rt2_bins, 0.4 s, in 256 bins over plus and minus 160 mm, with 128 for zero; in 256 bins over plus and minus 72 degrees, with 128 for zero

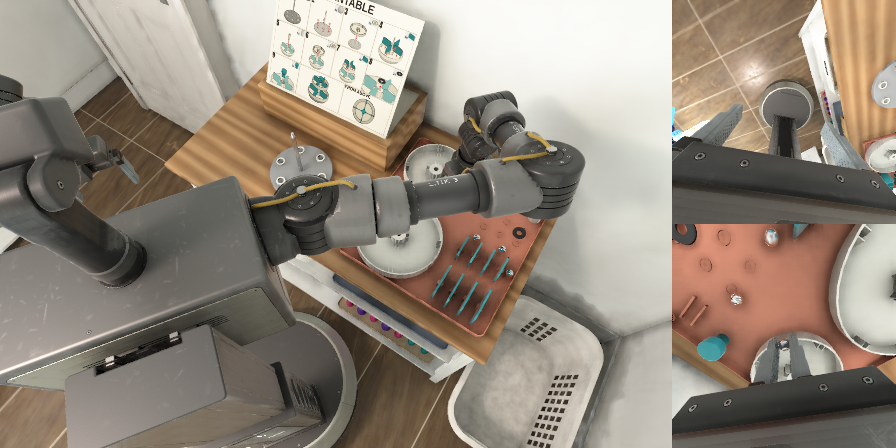R 196 -684 75, 0 0 -100, -8 100 0, 15. L 371 110 312, 0 0 -100, 0 -100 0, 110. Base. Camera -242 -226 1003, 44 -11 -89, -35 -93 -6

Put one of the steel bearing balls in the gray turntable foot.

0 165 191 141 128 128 128 255 128 128 128 128 128 128 0 128 128 128
